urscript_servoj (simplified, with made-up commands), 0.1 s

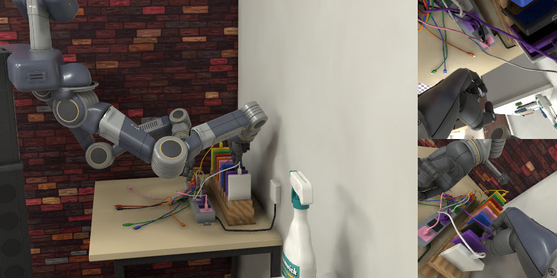R joints 38 67 -55 56 92 -87 -75, 591 -207 183, 10 12 -99, 11 99 13, 0, tips 13 40 124, 16 55 126, 7 45 63, -10 43 56, -22 41 51. L joints -41 40 23 71 42 -100 114, 434 -203 191, -22 -97 5, 15 2 99, 10, tips 17 -29 106, 17 -65 108, 6 -43 74, -10 -41 66, -22 -39 59. Torso joints 605. Base. Camera -228 -1751 739, 41 88 -26, 91 -42 -1
right: servoj([0.6634, 1.1694, -0.9596, 0.9788, 1.6122, -1.5132, -1.3167])
right: rq_move(255)
right: set_thumb([0.013, 0.040, 0.124])
right: set_index([0.016, 0.055, 0.126])
right: set_middle([0.007, 0.045, 0.063])
right: set_ring([-0.010, 0.043, 0.056])
right: set_little([-0.022, 0.041, 0.051])
left: servoj([-0.7137, 0.7054, 0.4055, 1.2335, 0.7383, -1.7502, 1.9963])
left: rq_move(229)
left: set_thumb([0.017, -0.029, 0.106])
left: set_index([0.017, -0.065, 0.108])
left: set_middle([0.006, -0.043, 0.074])
left: set_ring([-0.010, -0.041, 0.066])
left: set_little([-0.022, -0.039, 0.059])
set_torso([0.605])
set_base([0.000, 0.000, 0.0000])

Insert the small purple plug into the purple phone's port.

right: servoj([0.6623, 1.1671, -0.9611, 0.9723, 1.6095, -1.5122, -1.3234])
right: set_thumb([0.018, 0.058, 0.117])
right: set_index([0.020, 0.034, 0.117])
right: set_middle([0.006, 0.045, 0.064])
left: servoj([-0.7133, 0.7063, 0.4054, 1.2312, 0.7380, -1.7497, 1.9956])
left: set_thumb([0.018, -0.029, 0.106])
left: set_little([-0.021, -0.039, 0.059])
set_base([0.000, 0.000, -0.0004])
